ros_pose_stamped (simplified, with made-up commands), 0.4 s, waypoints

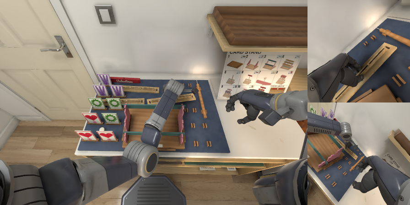R 339 -291 280, -1 0 -100, 96 29 -1, 36, tips 15 22 124, 24 72 125, 6 72 125, -10 40 66, -21 39 60. L 589 -111 55, 0 0 -100, -100 8 0, 6, tips 16 -34 124, 20 -58 126, 3 -54 125, -12 -50 121, -27 -52 109. Base. Head 0 54. Camera 106 -2 682, 58 0 -82, 0 -100 0
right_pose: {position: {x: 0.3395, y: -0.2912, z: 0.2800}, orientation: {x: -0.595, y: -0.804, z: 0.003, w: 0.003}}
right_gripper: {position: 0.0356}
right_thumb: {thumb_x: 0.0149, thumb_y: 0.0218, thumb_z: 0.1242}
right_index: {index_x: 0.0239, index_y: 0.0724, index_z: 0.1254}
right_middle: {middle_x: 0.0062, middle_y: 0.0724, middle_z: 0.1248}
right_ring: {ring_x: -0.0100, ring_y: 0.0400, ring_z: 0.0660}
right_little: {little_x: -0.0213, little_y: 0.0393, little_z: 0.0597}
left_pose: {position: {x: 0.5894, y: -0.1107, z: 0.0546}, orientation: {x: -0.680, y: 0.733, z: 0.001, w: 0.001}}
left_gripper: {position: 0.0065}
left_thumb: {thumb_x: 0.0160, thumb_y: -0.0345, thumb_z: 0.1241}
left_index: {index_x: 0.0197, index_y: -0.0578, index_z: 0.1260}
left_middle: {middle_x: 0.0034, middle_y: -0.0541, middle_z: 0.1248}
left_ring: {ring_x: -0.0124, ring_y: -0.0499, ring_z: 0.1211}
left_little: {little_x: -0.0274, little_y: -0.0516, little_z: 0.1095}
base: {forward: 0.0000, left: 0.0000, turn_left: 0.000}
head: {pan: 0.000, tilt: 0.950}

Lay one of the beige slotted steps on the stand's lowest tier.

right_pose: {position: {x: 0.3397, y: -0.2907, z: 0.2801}, orientation: {x: -0.597, y: -0.802, z: -0.001, w: 0.008}}
right_gripper: {position: 0.0358}
right_thumb: {thumb_x: 0.0147, thumb_y: 0.0214, thumb_z: 0.1247}
right_index: {index_x: 0.0241, index_y: 0.0722, index_z: 0.1255}
right_middle: {middle_x: 0.0062, middle_y: 0.0733, middle_z: 0.1249}
right_ring: {ring_x: -0.0100, ring_y: 0.0397, ring_z: 0.0657}
right_little: {little_x: -0.0210, little_y: 0.0393, little_z: 0.0603}
left_pose: {position: {x: 0.5893, y: -0.1107, z: 0.0658}, orientation: {x: -0.680, y: 0.733, z: -0.001, w: 0.001}}
left_gripper: {position: 0.0000}
left_thumb: {thumb_x: 0.0176, thumb_y: -0.0575, thumb_z: 0.1150}
left_index: {index_x: 0.0196, index_y: -0.0419, index_z: 0.1199}
left_middle: {middle_x: 0.0040, middle_y: -0.0482, middle_z: 0.1220}
left_ring: {ring_x: -0.0115, ring_y: -0.0473, ring_z: 0.1198}
left_little: {little_x: -0.0271, little_y: -0.0510, little_z: 0.1094}
base: {forward: 0.0003, left: 0.0002, turn_left: 0.000}
